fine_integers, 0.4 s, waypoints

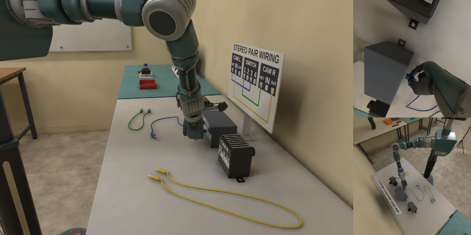R 492 -366 64, 83 48 -29, -22 -20 -95, 0, tips 22 56 118, 22 76 128, 5 40 64, -10 38 58, -21 38 54. Base. Camera -256 -862 463, 72 59 -37, 64 -77 0
49193,-36618,6371,-17100,9093,-7523,0,2212,5553,11782,2187,7638,12773,504,4027,6415,-973,3755,5848,-2132,3779,5440,0,0,0

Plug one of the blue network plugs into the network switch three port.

49460,-36852,6468,-17101,9042,-7599,0,2210,3951,12484,2187,8936,12773,505,4005,6455,-1026,3714,5917,-2037,3744,5488,3,-7,-1
